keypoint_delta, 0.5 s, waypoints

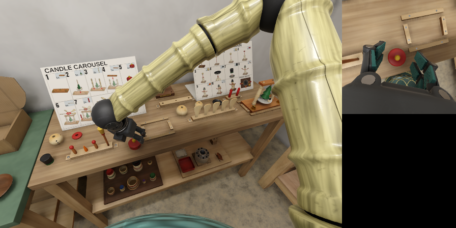R -162 507 411, 8 91 40, 98 0 -19, 74. Base. Head 3 43. Camera 1393, 0 68 73, 100 0 0

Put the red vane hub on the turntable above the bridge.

R502532507499500499499501499
